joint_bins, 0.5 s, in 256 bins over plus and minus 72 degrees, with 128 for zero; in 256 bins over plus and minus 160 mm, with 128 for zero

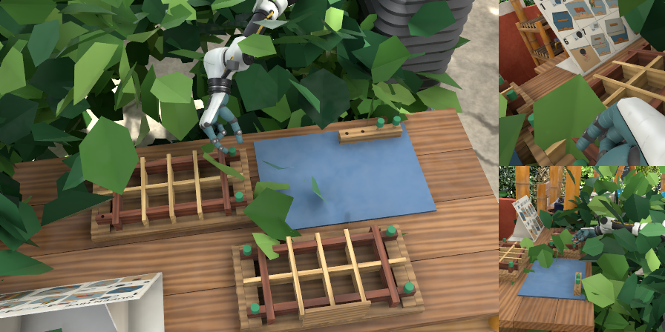R joints 26 55 53 79 -34 30, 546 -675 103, 68 43 -60, 54 -84 1, 20, tips 16 22 125, 15 70 126, 6 43 66, -10 42 58, -22 40 54. Torso joints 349. Base. Camera 1314 -686 1172, -54 4 -84, 13 99 -4

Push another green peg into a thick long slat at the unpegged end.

79 139 181 68 147 220 47 128 130 128 128 128 128 128 127 132 128 128 131 129 127 131 128 128 128 128
